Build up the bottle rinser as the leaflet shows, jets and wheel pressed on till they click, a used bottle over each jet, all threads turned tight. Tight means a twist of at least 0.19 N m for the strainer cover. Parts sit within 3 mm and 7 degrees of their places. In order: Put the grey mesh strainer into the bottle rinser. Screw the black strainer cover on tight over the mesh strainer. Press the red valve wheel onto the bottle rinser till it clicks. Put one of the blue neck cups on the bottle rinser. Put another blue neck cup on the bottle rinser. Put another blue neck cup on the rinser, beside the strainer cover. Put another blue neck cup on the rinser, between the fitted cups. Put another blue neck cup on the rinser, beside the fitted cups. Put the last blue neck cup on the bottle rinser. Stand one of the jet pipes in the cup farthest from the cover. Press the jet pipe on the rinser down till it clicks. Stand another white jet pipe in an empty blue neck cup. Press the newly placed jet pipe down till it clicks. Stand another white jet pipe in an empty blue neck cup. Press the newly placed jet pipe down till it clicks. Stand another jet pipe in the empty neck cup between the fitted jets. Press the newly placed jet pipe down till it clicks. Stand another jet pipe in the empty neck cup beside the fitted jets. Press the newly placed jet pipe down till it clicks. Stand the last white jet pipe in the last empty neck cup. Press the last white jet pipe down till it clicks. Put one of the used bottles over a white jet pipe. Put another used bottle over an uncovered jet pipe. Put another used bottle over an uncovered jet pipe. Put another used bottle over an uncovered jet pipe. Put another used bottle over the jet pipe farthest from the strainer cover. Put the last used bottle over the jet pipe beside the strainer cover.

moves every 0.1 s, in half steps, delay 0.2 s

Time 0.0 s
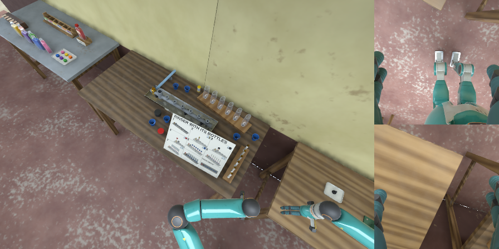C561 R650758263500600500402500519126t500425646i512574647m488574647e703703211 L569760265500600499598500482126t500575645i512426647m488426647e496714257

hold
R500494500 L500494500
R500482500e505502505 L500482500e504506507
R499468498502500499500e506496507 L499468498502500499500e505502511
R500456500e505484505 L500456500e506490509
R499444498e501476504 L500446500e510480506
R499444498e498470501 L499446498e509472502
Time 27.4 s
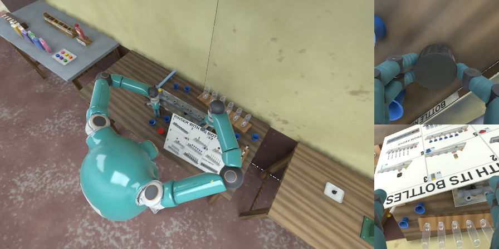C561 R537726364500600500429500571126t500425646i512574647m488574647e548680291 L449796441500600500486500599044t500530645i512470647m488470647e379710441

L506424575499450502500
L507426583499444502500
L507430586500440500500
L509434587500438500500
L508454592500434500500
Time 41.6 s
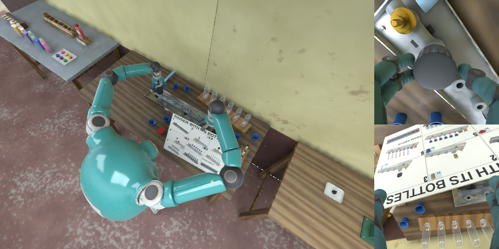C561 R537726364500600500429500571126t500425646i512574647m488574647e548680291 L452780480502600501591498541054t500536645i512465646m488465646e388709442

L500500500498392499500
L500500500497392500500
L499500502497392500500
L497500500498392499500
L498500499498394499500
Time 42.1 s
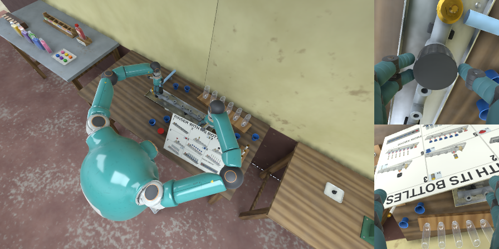C561 R537726364500600500429500571126t500425646i512574647m488574647e548680291 L452780480501600501515499599054t500536645i512465646m488465646e388709442

L498500499497394497500e500492500
L500500500496392499500
L500500500497392500500
L498502499497392500500
L498500499498392499500
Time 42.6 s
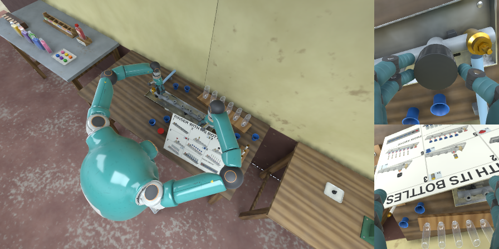C561 R537726364500600500429500571126t500425646i512574647m488574647e547680291 L452780480502600501426501567054t500536645i512465646m488465646e388708442

L498498499498398499500t500496500i500504500m500504500
L501500498498430499500
L500500500500466500500t500495500i500505500m500504500
L500500500t500496500i500504500m500504500
L500500500500498500500t500501500i500500501m500504500
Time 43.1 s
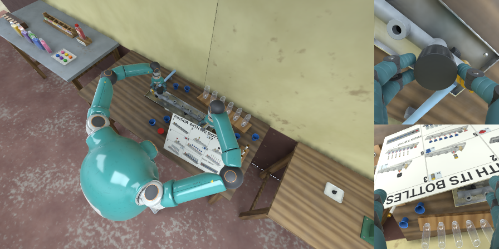C561 R537726364500600500429500571126t500425646i512574647m488574647e547680291 L452780480502600501400502492048t500533645i512468646m488468646e388707442

Lt500495499i500504500
L500500500t500488497i500509498m500508498
Lt500482496i500513497m500511498
L500500500500506500500
L500500500500518500500t500483496i500513497m500513498
L502500501500552500500m500513497
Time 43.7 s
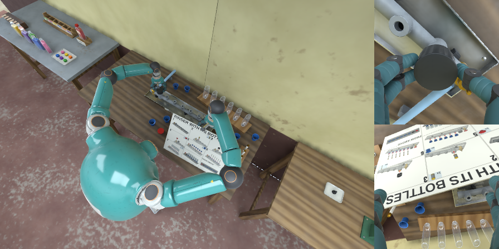C561 R537726364500600500429500571126t500425646i512574647m488574647e547680291 L452780480502600501400502492044t500531645i512470646m488470646e387707442

L502500501502586501500
L502500501503604500500
L502500501503608500500
L502500501502608501500
L502500501503608503500e504496501
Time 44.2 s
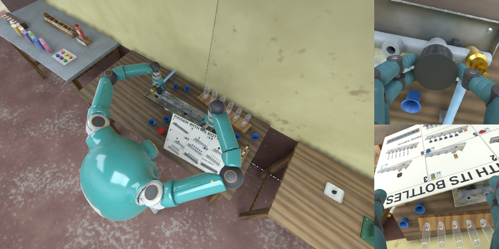C561 R537726364500600500429500571126t500425646i512574647m488574647e547680291 L452780480502600501421501561044t500531645i512470646m488470646e387708442

L502500501504608501500
L502500501503608500500
L502500501503608500500
L502500501503608500500
L503500500504608501500
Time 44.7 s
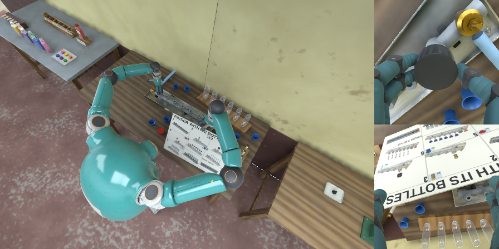C561 R537726364500600500429500571126t500425646i512574647m488574647e548680291 L452780480502600501508499600043t500531645i512470646m488470646e388709442

L503500500504608501500
L503500500504608501500
L503500500503608500500
L503500500503608500500
L503500500503608500500
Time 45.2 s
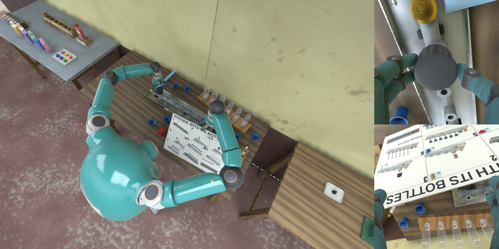C561 R537726364500600500429500571126t500425646i512574647m488574647e548680291 L452780480501600500588499547044t500531645i512470646m488470646e388710442

L501500498503608500500e498494499
L501500498503608500500
L501500498503608500500
L501500498501608498500
L500500500501610498500
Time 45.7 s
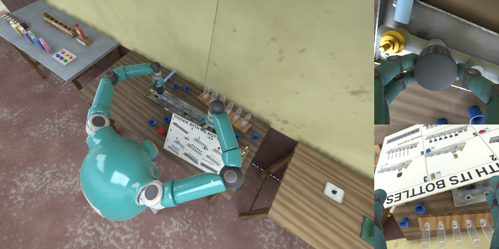C561 R537726364500600500429500571126t500425646i512574647m488574647e548680291 L452781480501600501588500452044t500531645i512470646m488470646e388710442

L500500500501608498500
L500500500503608500500
L500500500503608500500
L500500500502608501500
L500500500502608501500
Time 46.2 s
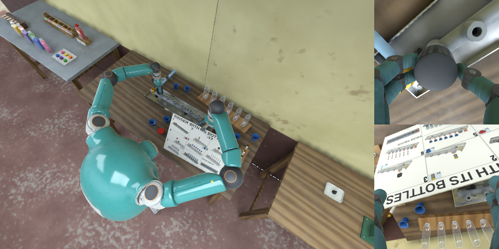C561 R537726364500600500429500571126t500425646i512574647m488574647e548680291 L452781479501600501508501400044t500531645i512470646m488470646e387711442

L500500500502608501500
L500500500503602500500t500487497i500510498m500509498
L500500500501570498500t500496499i500503499m500503499
L500500500500534500500t500501500i500499500m500499500
L500500500500506500500t500502500i500498500m500498500
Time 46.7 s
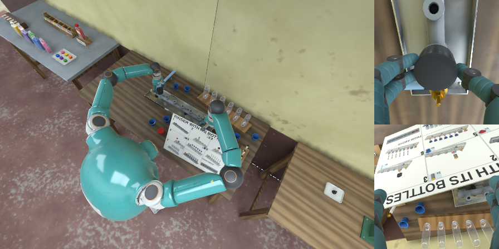C561 R537726364500600500429500571126t500425646i512574647m488574647e548680291 L452781479502600501428502431044t500531645i512469646m488470646e387711442

L500500500500486500500t500503500i500497500m500497500
L500500500500450500500t500503500i500496500m500496500e502492501
L501500498497414500500t500503500i500497500m500497500
L501500498498398499500
L500500500498394499500
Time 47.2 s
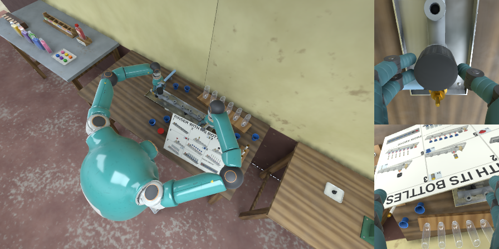C561 R537726364500600500429500571126t500425646i512574647m488574647e548680291 L452781479501600501452501412053t500535646i512465646m488466646e387710442

L500500500498394499500
L502500501497394497500m500499500
L502500501497394497500
L502500501497394500500
L500500500497396500500
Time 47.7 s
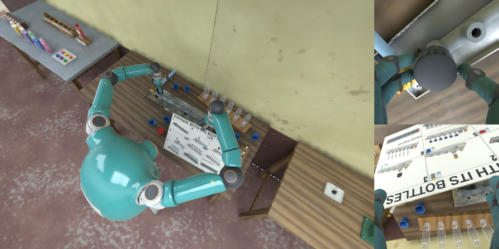C561 R537726364500600500429500571126t500425646i512574647m488574647e548680291 L452781479502600501546500411054t500536646i512465646m488465646e387711442

L500500500498394499500
L500500500498394499500e503492500
L502500501497394500500
L502498501497394500500
L499502502497396500500
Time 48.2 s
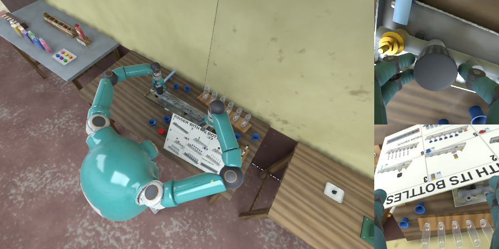C561 R537726364500600500429500571126t500425646i512574647m488574647e547680291 L452780480502600501599498488054t500536646i512465646m488465646e388709442

L499500502498396499500
L500500503498400499500t500496500i500504500m500504500
L500500500498432499500t500495500i500505500
L500500500500468500500t500495500m500504500
L500500500500494500500t500495500i500499500m500504500
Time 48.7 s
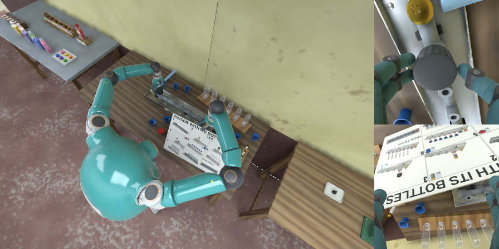C561 R537726364500600500429500571126t500425646i512574647m488574647e547680291 L452781480502600501574498567050t500534646i512467646m488467646e388710442

L501500498500514500500t500499500i500501500m500500501
L501500498500550500500t500494498i500506499m500504499
L501500498502584501500t500488497i500512498m500509498
L500500500503600500500t500484495i500514497m500513497
L500500500503604500500
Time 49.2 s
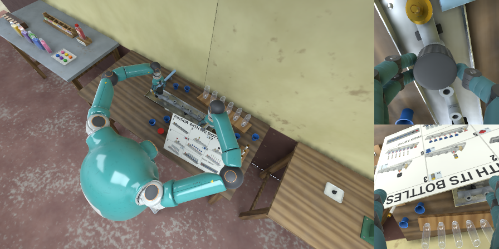C561 R537726364500600500429500571126t500425646i512574647m488574647e547680291 L452781480501600501591499542045t500530645i512468646m488469646e388710442

L500500500503604500500t500484496i500514497m500513498
L500500500503604500500e500494500
L500500500503604500500i500514497
L500500500503604500500
L500500500502604501500
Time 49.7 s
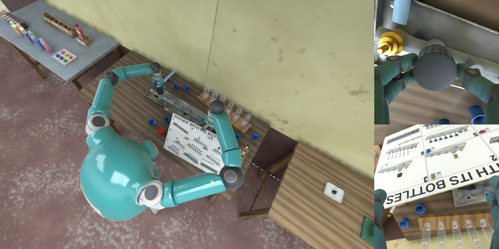C561 R537726364500600500429500571126t500425646i512574647m488574647e547680291 L452781479502600501587499451043t500530645i512469646m488470646e388710442

L500500500503604503500
L502500501503604500500
L502500501503604500500
L502500501503604500500
L502500501503598500500
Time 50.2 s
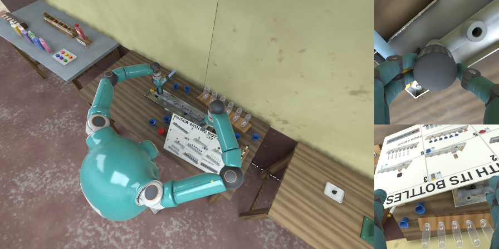C561 R537726364500600500429500571126t500425646i512574647m488574647e547680291 L452781479502600501510500400043t500530645i512469646m488470647e387711442

L502500501503564500500
hold
hold
L503500500500504500500
hold
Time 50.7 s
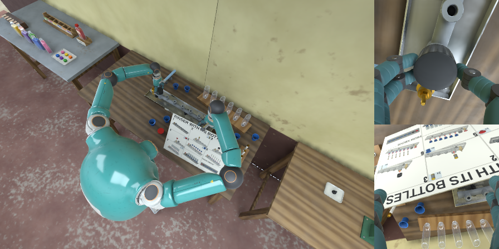C561 R537726364500600500429500571126t500425646i512574647m488574647e547680291 L452781479502600501466501406043t500530645i512470646m488470647e387711442

Lt500487497i500510498m500509498
L503498500t500496499i500503499m500503499
L503496500t500501500i500499500m500499500
L503494500t500502500i500498500m500498500
L501490498t500500499i500499500
L500474497t500501500i500498500m500499500
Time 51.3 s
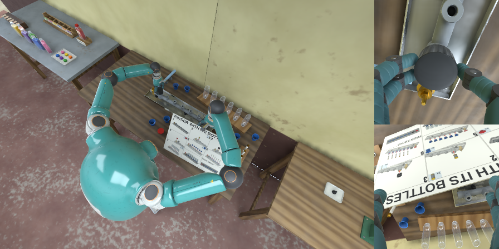C561 R537726364500600500429500571126t500425646i512574647m488574647e547680291 L452781479501600501464501407048t500533646i512468646m488468647e387711442

L499458492500498500500t500506500i500493500m500493500
L501452469500486500500t500508500i500494500m500492500
L503456442499474502500t500505500m500494500
L505470425499466502500m500498500
L506484415500462500500e479478497
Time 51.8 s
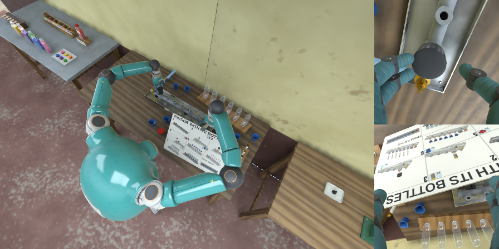C561 R537726364500600500429500571126t500425646i512574647m488574647e547680291 L452771473501600501473501404061t500539645i512462646m488461647e384706441

L504494413498462499500m500501500
L506494415497462500500
L507494413497460500500
L507492413499460502500
L507492413499460502500
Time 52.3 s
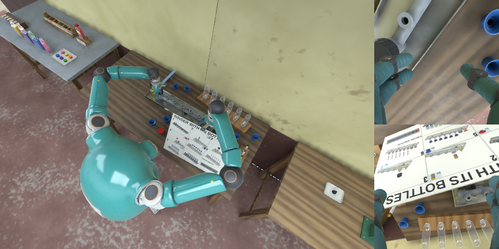C561 R537726364500600500429500571126t500425646i512574647m488574647e547680291 L454768450501600501508501400061t500540645i512462646m488461647e380702441

L507494413497462500500
L507494413498462499500
L507494413500460500500
L507494413499460502500
L507494413497460500500e533492502
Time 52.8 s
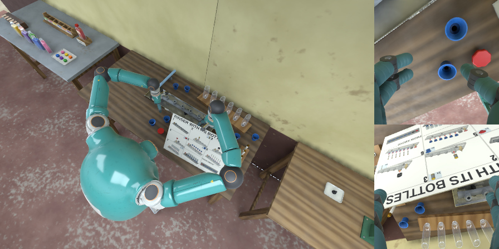C561 R537726364500600500429500571126t500425646i512574647m488574647e547680291 L456766426501600501543501410061t500540645i512462646m488461647e383701441

L507494413497460500500
L504500416500462500500
L505524427500468500500
L505556446497474500500
L504584469497484500500
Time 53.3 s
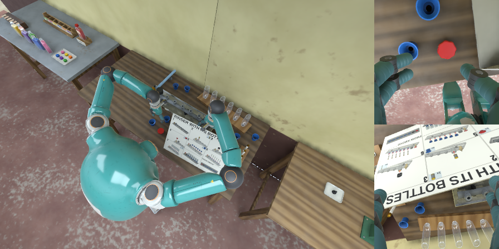C561 R537726364500600500429500571126t500425646i512574647m488574647e548680291 L458767404500600501570501429061t500540645i512462646m488461647e393701441

L501596490
L500584500
L502558501
L502530501
hold
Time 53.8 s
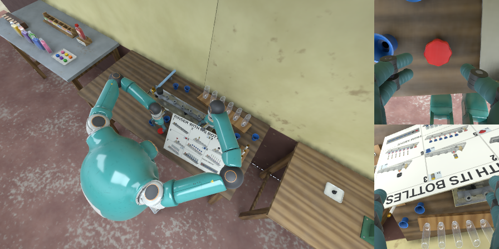C561 R537726364500600500429500571126t500425646i512574647m488574647e548680291 L458787400500600500575500434061t500540645i512462646m488461647e398714441

hold
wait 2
L503518497e507504498
L505538497t500496500i500504500m500504500
L504548498500498500500t500495500i500505500m500505500
L503544500t500495500m500505500
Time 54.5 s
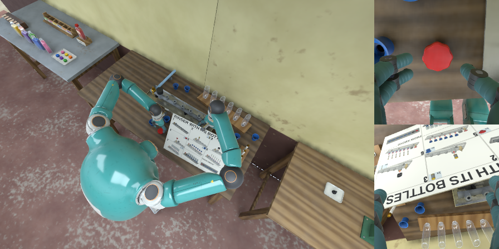C561 R537726364500600500429500571126t500425646i512574647m488574647e548680291 L458791399500600500575500434061t500540645i512462646m488461647e399716441

L500526500t500495500i500505500m500505500
Lt500495500i500505500m500505500
Lt500495500i500505500m500505500
Lt500495500i500505500m500506500
Lt500499500i500505500m500506500
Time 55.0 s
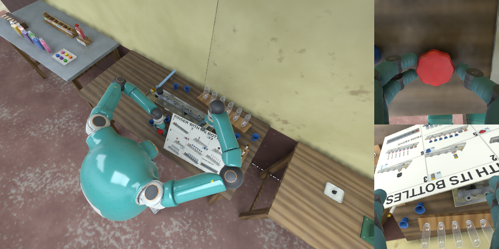C561 R537726364500600500429500571126t500425646i512574647m488574647e548680291 L459799399500600500576500435046t500532645i512469647m488469647e399720441

Lt500494498i500504499m500505498
Lt500481494i500513497m500514496
Lt500469488i500521493m500521493
L500498500t500468487i500523492m500524492
L500482500t500468487i500525492m500525492
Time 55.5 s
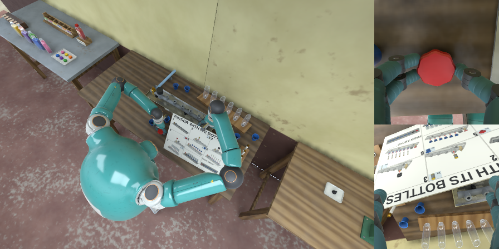C561 R537726364500600500429500571126t500425646i512574647m488574647e548680291 L459799399500600500576500435040t500529645i512472646m488472646e399720441

L500460500
L500432500
L498412499
L498400499
L499400502
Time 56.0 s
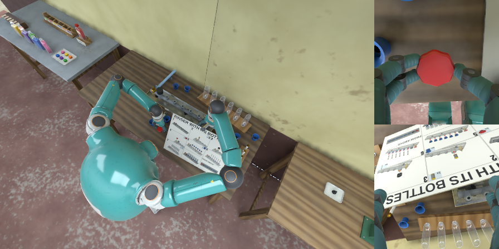C561 R537726364500600500429500571126t500425646i512574647m488574647e548680291 L459785400500600500576500435039t500528645i512472646m488472646e398713441

L494410522500494500500e477440499
L489428546500484500500
L482458572500474500500
L478488592499468502500
L477504602499466502500
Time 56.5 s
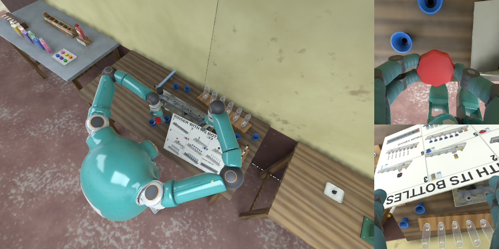C561 R537726364500600500429500571126t500425646i512574647m488574647e548680291 L457764408501600500582500443039t500528645i512472646m488472646e389700441

L477506605500464500500
L477504602500464500500
L477504602500464500500
L477504602503464500500
L476504604503464500500
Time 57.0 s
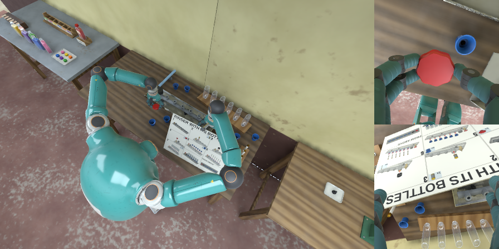C561 R537726364500600500429500571126t500425646i512574647m488574647e548680291 L450765436500600499596500473039t500528645i512472646m488472646e376699440

L476504604500464500500e487494497
L477504602500464500500
L477502602501464498500
L477504602500466500500
L478508598500466500500
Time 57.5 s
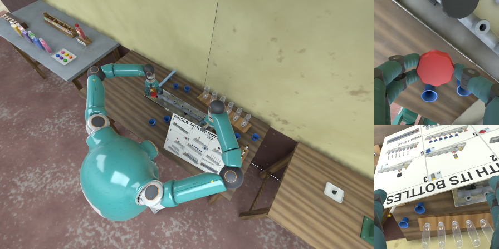C561 R537726364500600500429500571126t500425646i512574647m488574647e548680291 L444766464500600500600500507039t500528645i512472646m488472646e373700439

L481512592502468501500
L485512572503476500500
L489512549503484500500
L495512524
L499512507500496500500
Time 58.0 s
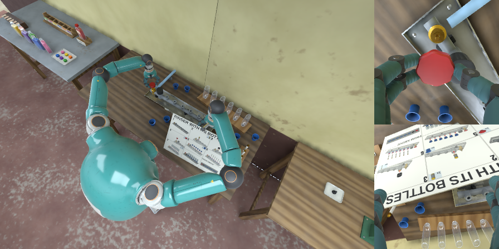C561 R537726364500600500429500571126t500425646i512574647m488574647e548680291 L439769485500600500595500531039t500528645i512472646m488472646e379703441

hold
L500502500
hold
hold
L498512514503500503500
L496522526505500507500
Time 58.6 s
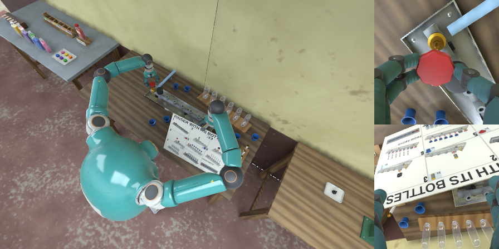C561 R537726364500600500429500571126t500425646i512574647m488574647e548680291 L439771486500600500594500533039t500528645i512472646m488472646e379704441

L497522519
L499512507
L500510500
L501514498
L500522500
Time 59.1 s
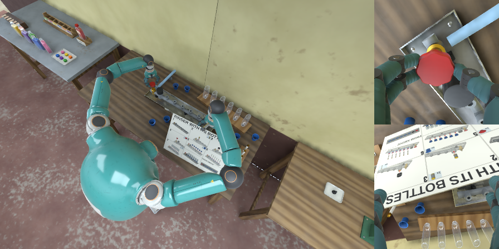C561 R537726364500600500429500571126t500425646i512574647m488574647e548680291 L438775490497600502594502533039t500528645i512472646m488472646e382706441

L502526501
L500518500
L500506500
hold
hold
